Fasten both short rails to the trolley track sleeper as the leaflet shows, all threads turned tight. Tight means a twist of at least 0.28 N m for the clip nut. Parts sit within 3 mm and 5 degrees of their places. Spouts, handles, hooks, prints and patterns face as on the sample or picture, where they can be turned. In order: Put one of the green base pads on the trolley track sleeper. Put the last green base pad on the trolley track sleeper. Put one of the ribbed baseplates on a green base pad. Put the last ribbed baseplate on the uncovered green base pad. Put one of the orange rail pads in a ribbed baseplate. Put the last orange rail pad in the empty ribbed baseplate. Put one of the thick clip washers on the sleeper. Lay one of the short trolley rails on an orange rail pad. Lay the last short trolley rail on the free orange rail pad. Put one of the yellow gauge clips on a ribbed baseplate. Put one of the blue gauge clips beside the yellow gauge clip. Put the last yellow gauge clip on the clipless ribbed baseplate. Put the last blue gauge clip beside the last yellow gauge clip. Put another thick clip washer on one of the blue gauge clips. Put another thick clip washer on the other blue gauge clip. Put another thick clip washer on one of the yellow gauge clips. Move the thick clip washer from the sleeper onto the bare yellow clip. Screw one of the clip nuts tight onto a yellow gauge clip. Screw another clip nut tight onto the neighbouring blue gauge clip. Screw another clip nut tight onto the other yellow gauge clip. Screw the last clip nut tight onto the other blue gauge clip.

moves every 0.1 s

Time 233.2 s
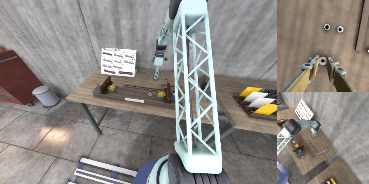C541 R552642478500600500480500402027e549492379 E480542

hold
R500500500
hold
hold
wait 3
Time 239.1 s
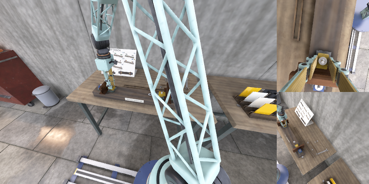C541 R442619409500600500480500402041e496464331 E480542

R501488500
R504486499
R509489498500500500505
R522493496
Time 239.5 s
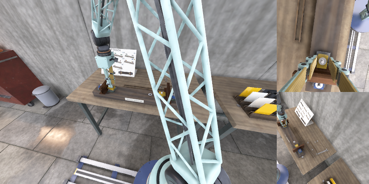C541 R445614408500600500480500402046e498462328 E480542

R535495493
R548499491
R556502489
R561504488
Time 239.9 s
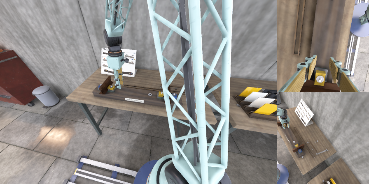C541 R465614404499600501480500402046e509456323 E480542

R562505487
R563505487
R563504488
R563504488
